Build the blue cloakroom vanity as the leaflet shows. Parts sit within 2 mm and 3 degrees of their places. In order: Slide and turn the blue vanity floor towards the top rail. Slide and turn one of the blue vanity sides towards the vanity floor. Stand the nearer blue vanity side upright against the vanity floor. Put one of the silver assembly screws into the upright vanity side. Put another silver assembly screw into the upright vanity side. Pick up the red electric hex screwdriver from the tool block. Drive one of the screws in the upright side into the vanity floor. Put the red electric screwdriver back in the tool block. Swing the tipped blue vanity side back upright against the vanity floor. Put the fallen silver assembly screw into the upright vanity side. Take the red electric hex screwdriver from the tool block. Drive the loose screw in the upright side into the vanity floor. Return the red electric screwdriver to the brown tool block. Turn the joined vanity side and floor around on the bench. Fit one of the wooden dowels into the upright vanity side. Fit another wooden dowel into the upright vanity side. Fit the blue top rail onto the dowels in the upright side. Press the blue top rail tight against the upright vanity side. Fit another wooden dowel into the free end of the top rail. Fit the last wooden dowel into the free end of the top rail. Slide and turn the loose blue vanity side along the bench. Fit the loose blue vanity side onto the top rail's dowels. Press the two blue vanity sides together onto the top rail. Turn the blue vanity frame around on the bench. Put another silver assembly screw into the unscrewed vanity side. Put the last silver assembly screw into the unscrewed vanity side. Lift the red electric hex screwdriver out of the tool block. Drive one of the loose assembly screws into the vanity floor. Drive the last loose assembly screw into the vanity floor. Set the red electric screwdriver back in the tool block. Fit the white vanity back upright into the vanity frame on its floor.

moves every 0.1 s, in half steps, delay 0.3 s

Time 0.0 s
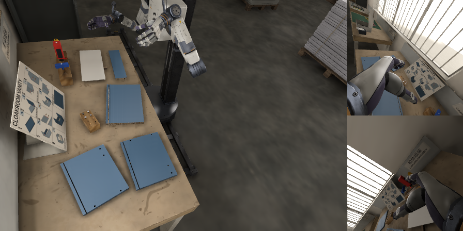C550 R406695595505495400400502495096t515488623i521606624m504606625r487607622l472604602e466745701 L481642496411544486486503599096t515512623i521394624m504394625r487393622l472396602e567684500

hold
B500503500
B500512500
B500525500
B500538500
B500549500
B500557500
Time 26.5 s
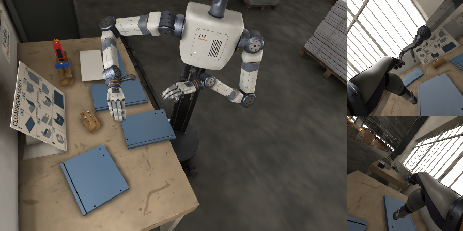C550 R473697408519577439521436426096t515488623i521606624m504606625r487607622l472604602e441661533 L530696446443577471568564535096t515512623i521394624m504394625r487393622l472396602e649709477

hold
hold
B500500499
B496498492
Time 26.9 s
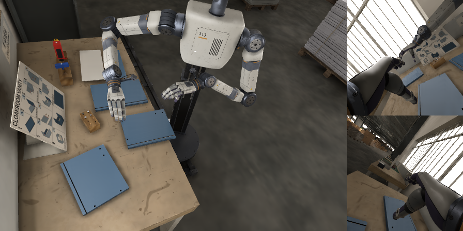C550 R473697408519577439521436426096t515488623i521606624m504606625r487607622l472604602e441661533 L530697446443577471568564535096t515512623i521394624m504394625r487393622l472396602e649709477

B489493480
B481488465
B473484451
B467479439
B464474431
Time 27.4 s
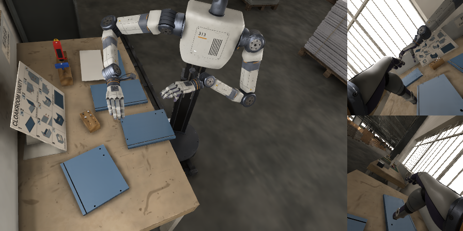C550 R468697413516577438519436425096t515488623i521606624m504606625r487607622l472604602e440661545 L526697449442577473569564533096t515512623i521394624m504394625r487393622l472396602e645709477

B463471427
B464469424
B467467426
B470467430
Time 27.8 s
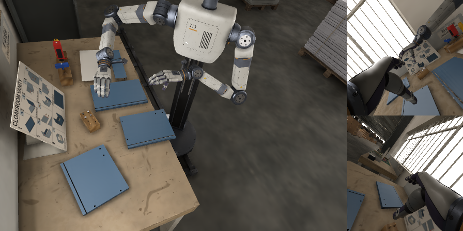C550 R442697451505577436505436424096t515488623i521606624m504606625r487607622l472604602e439662586 L506696476438577484574564520096t515512623i521394624m504394625r487393622l472396602e627709481

B475470439
B481475450
B487481463
B493489478
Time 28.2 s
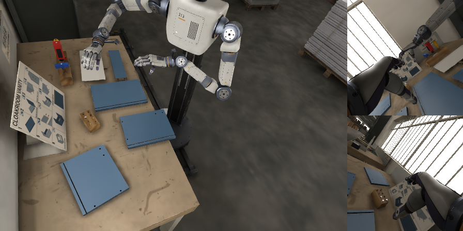C550 R418697497491576436489436424096t515488623i521606624m504606625r487607622l472604602e443662628 L486696508436577497577564504096t515512623i521394624m504394625r487393622l472396602e606709487

hold
hold
hold
hold
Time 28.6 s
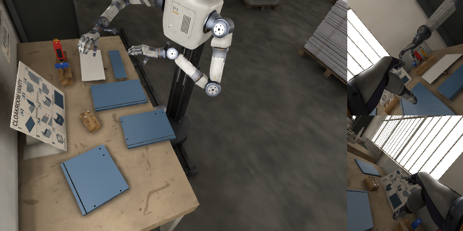C550 R410697519485576437481435426096t515488623i521606624m504606625r487607622l472604602e446662643 L478696523436577503577564496096t515512623i521394624m504394625r487393622l472396602e598709489

hold
hold
hold
Li501500500r500513502l500503502
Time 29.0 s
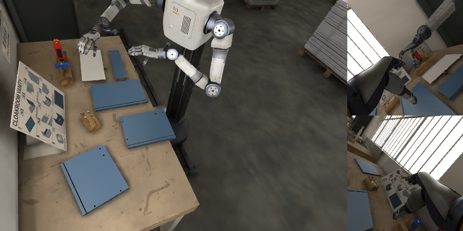C550 R411697517485577438482436426096t515488623i521606624m504606625r487607622l472604602e446661642 L479696521436577503577564497096t515512623i521394624m504394625r487393622l472396602e598709489

Li502500500m501500500r500540494l502524507
Li502500500m502500500r502561468l506556494
Lm502500500r503549450l507560465
Lr502522455l504536454
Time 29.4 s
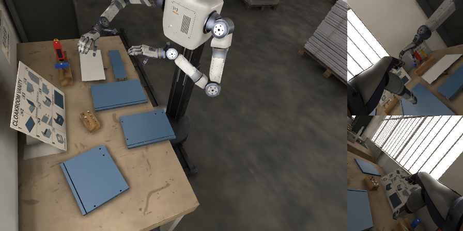C550 R410697518485577437482436426096t515488623i521606624m504606625r487607622l472604602e446661642 L479696522436577503577564496096t515512623i522394624m504394625r487402623l472398604e598709489

Ll501507468
Lr500500492l500499486
hold
Lr500500498l501500498
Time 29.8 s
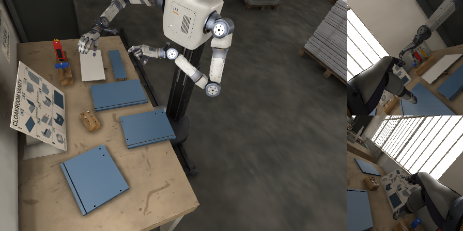C550 R410697518485577437482436426096t515488623i521606624m504606625r487607622l472604602e446661642 L479696522436577503577564496096t515512623i523394624m506394625r490460571l478463568e598709489

Rt514509503i501506498m500502500 Ll501500499
Rt543534499i502518491m500514497r499507498l499501499 Lr500500499
Rt558564482i504527484m500523494r498516493l497504498
Rt541584462i504530477m500534485r496530483l493511492
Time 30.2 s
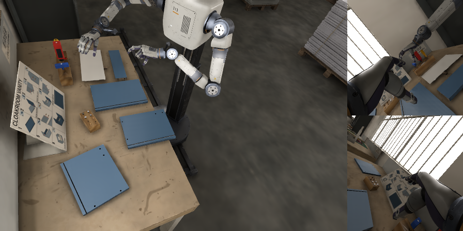C550 R410697518485577437482436426096t516488623i521606624m504606625r487607622l472604602e446661642 L479696522436577503577564496096t515512623i523394624m506394625r490460567l479461560e598709489

Rt497584453i503519484m500528484l490519483
Rm501521484r497519484l492513488
Rt481524486i501501498r499508492
Rt492503500i497490509m500498501r499504496l498500499
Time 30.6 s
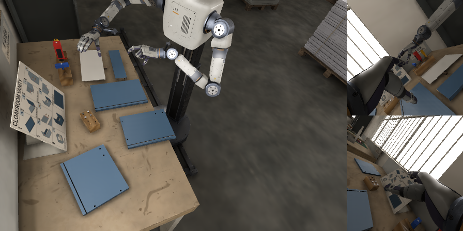C550 R410697518485577437482436426058t580564598i525637605m504638615r484631610l467611598e446661642 L479696522436577503577564496096t515512623i523394624m506394625r490460566l479461560e598709489

Rt497488509i491464524m499464521r500481514l500494505
Rt491474513i490433526m499414511r503435519l504462516
Rt481462509i495423514m501406474r507405488l513429500
Rt470457497i500448502m503436454r507425452l515430468
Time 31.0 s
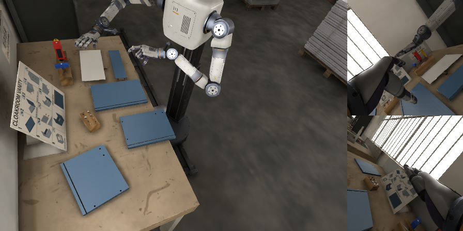C550 R410697518485577437482436426025t558601577i524635606m504648607r483642600l461619589e446661642 L479696522436577503577564496096t515512623i523394624m506394625r490460566l479461560e598709489

Rt476468493i501476497m502478465r505465454l506460457
Rt485481494i500495499l505490474
Rt494494497i500497499m500498493r500499493l503500493
Rt498498499m500500495r500501495l501501496
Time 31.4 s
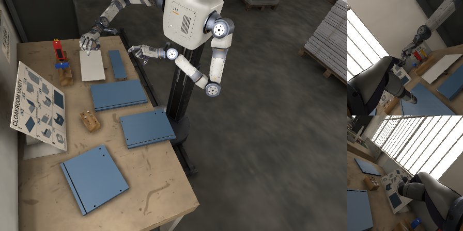C550 R410697518485577437482436426000t532557585i517555627m506546585r490542581l473540578e446661642 L479696522436577503577564496096t515512623i523394624m506394625r490460566l479461560e598709489

Rt498498499i501496499
hold
hold
hold
